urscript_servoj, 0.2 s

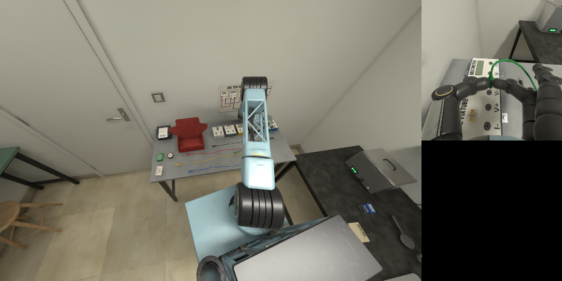R joints 25 72 -4 79 94 -52 56, 678 -585 108, -15 -85 -50, -99 17 1, 4, tips 0 -16 159, 30 94 177, 0 11 161, -30 94 177. Torso joints 683. Camera 9 179 1026, 56 -20 -80, -34 -94 0
servoj([0.4378, 1.2651, -0.0754, 1.3828, 1.6371, -0.9138, 0.9792])
rq_move(249)
set_thumb([0.000, -0.016, 0.159])
set_index([0.030, 0.094, 0.177])
set_middle([0.000, 0.011, 0.161])
set_ring([-0.030, 0.094, 0.177])
set_torso([0.683])

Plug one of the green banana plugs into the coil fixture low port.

servoj([0.4328, 1.2998, -0.0812, 1.3589, 1.6259, -0.9167, 1.0054])
rq_move(255)
set_thumb([0.000, -0.007, 0.153])
set_middle([0.000, -0.002, 0.154])
